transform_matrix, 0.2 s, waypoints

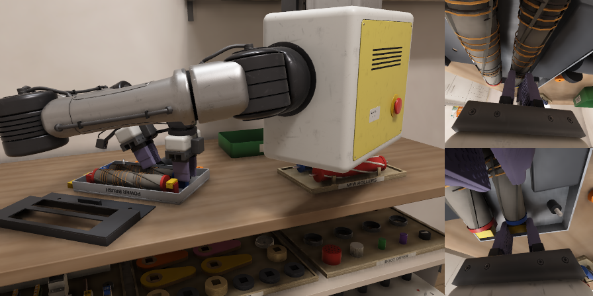R 323 143 45, 0 0 -100, 36 -93 0, 27. L 414 178 70, -40 -16 -90, 37 -93 1, 16. Base. Camera -332 734 352, 64 -72 -27, -75 -66 -3
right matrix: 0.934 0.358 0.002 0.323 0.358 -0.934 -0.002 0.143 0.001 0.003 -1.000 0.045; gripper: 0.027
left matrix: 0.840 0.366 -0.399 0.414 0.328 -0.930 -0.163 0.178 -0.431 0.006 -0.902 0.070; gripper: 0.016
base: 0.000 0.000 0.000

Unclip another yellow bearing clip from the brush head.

right matrix: 0.933 0.359 0.000 0.323 0.359 -0.933 -0.001 0.144 0.000 0.001 -1.000 0.052; gripper: 0.000
left matrix: 0.839 0.369 -0.399 0.414 0.331 -0.929 -0.162 0.178 -0.431 0.004 -0.902 0.056
